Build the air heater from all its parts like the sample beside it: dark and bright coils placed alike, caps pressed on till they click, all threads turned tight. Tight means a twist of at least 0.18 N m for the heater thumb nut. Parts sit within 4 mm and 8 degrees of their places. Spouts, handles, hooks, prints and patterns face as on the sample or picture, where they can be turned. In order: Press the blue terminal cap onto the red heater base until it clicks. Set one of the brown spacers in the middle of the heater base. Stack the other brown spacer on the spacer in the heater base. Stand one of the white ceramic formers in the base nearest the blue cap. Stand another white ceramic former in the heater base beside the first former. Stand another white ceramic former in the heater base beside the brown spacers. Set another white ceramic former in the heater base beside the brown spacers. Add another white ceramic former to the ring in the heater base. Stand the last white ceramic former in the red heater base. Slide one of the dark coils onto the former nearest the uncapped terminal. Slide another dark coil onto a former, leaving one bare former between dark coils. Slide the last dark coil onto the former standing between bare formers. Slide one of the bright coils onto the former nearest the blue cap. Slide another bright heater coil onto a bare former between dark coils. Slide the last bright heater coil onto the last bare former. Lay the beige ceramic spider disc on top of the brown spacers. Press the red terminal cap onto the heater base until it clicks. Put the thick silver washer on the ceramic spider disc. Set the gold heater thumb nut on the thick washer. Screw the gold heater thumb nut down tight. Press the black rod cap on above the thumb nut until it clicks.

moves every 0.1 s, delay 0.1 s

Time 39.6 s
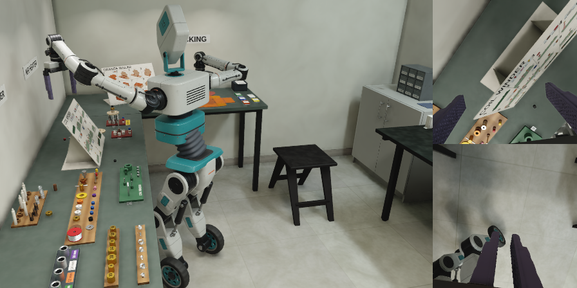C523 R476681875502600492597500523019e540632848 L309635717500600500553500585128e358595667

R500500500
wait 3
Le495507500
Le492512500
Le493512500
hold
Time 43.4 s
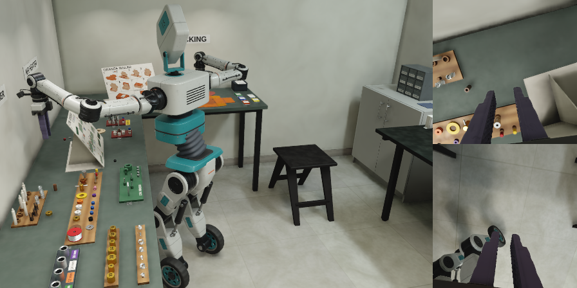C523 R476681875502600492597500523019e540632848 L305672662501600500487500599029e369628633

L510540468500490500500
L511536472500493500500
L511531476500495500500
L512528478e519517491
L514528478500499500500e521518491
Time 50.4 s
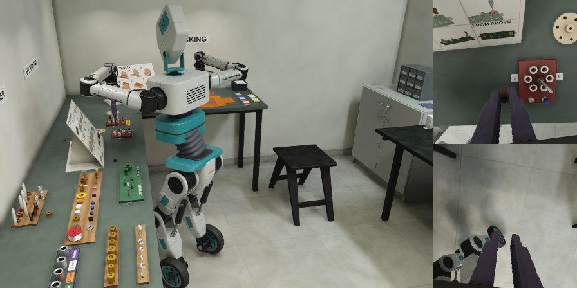C523 R476681875502600492597500523019e540632848 L353682788501600499468501595014e346621714

L496501544
L497505529
L497509513
L497507503
hold
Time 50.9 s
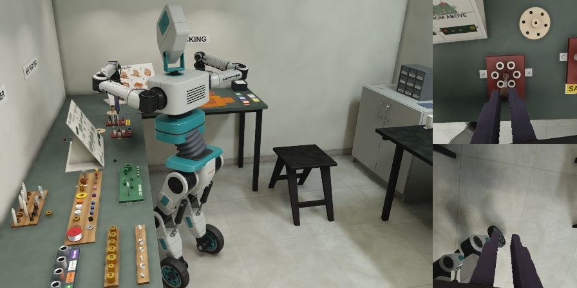C523 R476681875502600492597500523019e540632848 L352684807501600499468501595014e354622733

L499500500
hold
L499500500
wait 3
L500504500
L500507499
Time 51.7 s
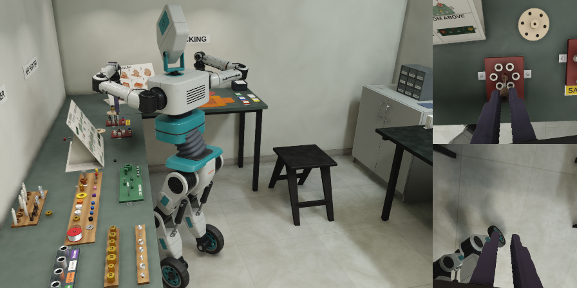C523 R476681875502600492597500523019e540632848 L351685808500600500468500595014e353623733

L500508499
L500508500
L500510500
L500513500
L500518500
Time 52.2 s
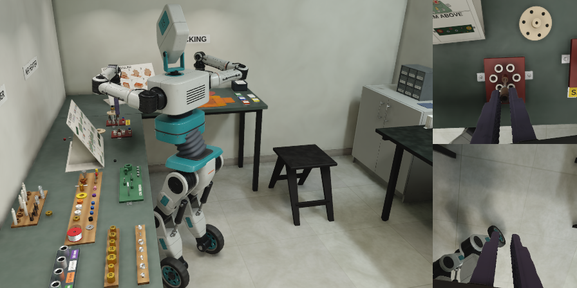C523 R476681875502600492597500523019e540632848 L351689807500600500468500595014e353625732

L500523500
L500525500
L500525500
L500523500
L500520500
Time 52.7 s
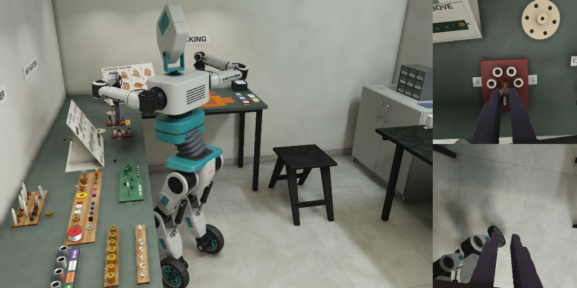C523 R476681875502600492597500523019e540632848 L351701807500600500468500595014e352631732

L500514500
L500508500
hold
hold
L500500500500499500505
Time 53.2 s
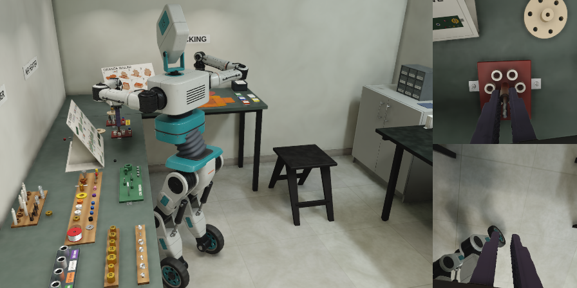C523 R476681875502600492597500523019e540632848 L351708807500600500468500595014e352635733

hold
hold
hold
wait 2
L500494500
L500486500
